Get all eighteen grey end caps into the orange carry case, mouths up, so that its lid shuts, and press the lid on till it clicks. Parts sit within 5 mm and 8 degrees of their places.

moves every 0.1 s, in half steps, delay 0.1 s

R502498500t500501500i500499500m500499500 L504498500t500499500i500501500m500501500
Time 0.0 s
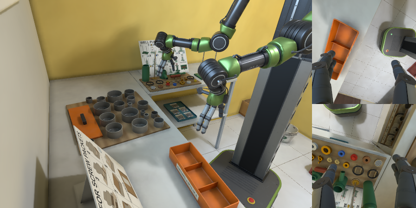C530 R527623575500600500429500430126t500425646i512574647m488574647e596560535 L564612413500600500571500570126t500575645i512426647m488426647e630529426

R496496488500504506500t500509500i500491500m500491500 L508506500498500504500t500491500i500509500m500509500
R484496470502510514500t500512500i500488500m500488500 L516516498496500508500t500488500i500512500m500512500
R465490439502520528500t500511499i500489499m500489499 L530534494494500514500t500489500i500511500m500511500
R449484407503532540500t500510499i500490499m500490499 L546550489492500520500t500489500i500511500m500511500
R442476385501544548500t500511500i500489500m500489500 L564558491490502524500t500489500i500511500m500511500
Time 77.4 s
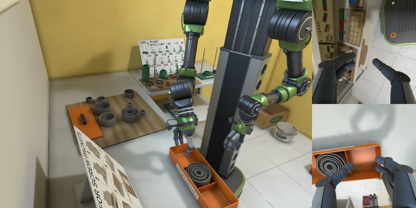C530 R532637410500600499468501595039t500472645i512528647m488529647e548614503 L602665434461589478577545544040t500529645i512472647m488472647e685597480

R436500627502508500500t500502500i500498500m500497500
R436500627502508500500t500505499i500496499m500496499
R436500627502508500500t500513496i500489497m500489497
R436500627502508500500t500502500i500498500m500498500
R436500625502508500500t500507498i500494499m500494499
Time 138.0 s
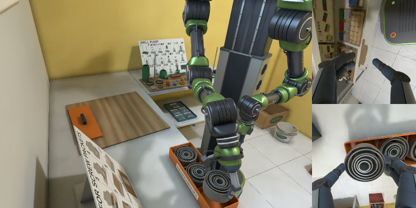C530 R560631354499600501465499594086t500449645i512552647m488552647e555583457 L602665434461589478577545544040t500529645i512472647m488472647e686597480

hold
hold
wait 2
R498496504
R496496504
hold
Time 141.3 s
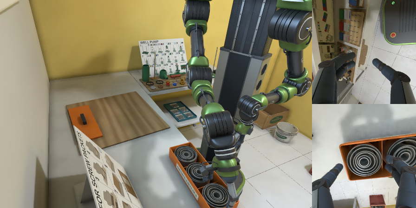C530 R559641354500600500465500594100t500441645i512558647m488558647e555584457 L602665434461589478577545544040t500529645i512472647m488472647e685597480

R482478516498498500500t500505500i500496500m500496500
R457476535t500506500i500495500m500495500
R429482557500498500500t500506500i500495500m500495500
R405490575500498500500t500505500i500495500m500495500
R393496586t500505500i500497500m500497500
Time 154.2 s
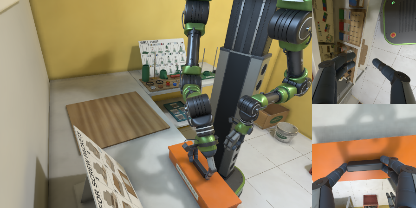C530 R549639378500600500461500592074t500455645i512545646m488546646e551603478 L602665434461589478577545544040t500529645i512472647m488472647e685597480

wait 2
R500506504
R500512504
R500516504
R500522504
R500528504
R498532504
R498534504
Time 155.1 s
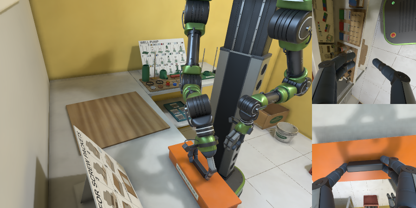C530 R550640378500600499461501592073t500456645i512545646m488547646e551603478 L602665434460589477577546544040t500529645i512472647m488472647e685597480

R498536504
R498536504i500486500m500485500
R498538506
R498540506t500514499i500487500m500485500
hold
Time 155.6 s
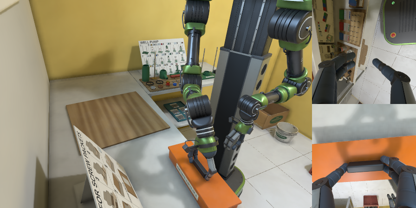C530 R550641378500600500461500592073t500456644i512546645m488548645e551602478 L603665434460589477577546544040t500529645i512472647m488472647e685597480

R498540506m500486500
Rt500513499
hold
Ri500487501
Rt500512500i500488501
Rm500487501
R498504498t500509500i500491501m500490501
R498508502t500503500i500497500m500497500
R498512506500500498500t500499500i500501500m500501500
Rt500498500i500502500m500501500
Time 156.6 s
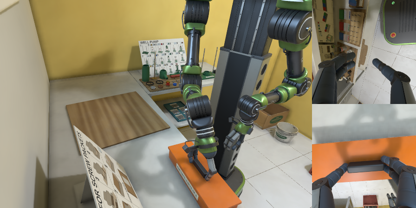C530 R549641378500600500461500592075t500456644i512547645m488550645e551603478 L602665434461589478577545544040t500529645i512472647m488472647e685598480

R498510508t500496500i500503500m500502500
R498500508t500496500i500505500m500504500
R500484508t500491501i500508501m500507501
R500454508t500491501i500508501m500507501
R500424514t500495501i500502501m500501501
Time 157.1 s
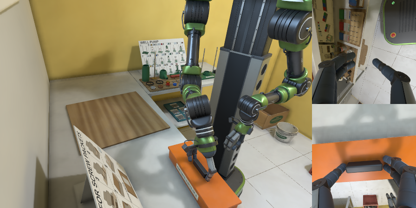C530 R549637378500600500461500592092t500446645i512555646m488556646e551603478 L602665434461589478577545544040t500529645i512472647m488472647e685597480

R501406534t500499500m500497500
R501404558t500502500i500498500m500496500
R501412574i500498500
R501422576
R501442564
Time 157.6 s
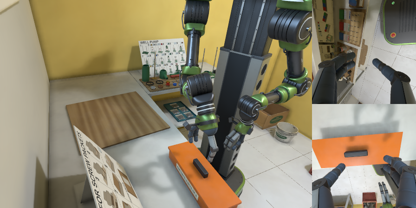C530 R549620389500600499461501592089t500447645i512553646m488552646e551605481 L602665434461589478577545544040t500529645i512472647m488472647e685597480

R503460546
R502480528
hold
R500496506
hold
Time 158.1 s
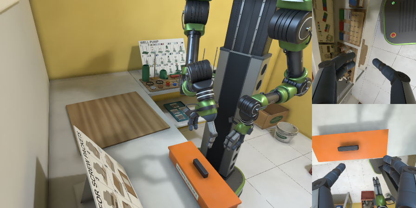C530 R549615395500600500461500592088t500447645i512552646m488552646e551606483 L602665434461589478577545544040t500529645i512472647m488472647e685597480

R500498502
hold
hold
hold
hold
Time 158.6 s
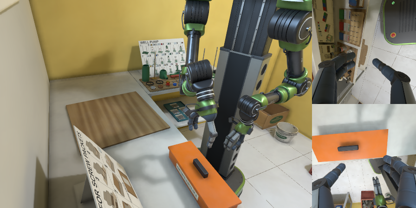C530 R549615395500600500461500592088t500447645i512552646m488552646e551606483 L602665434461589478577545544040t500529645i512472647m488472647e685597480

hold
hold
hold
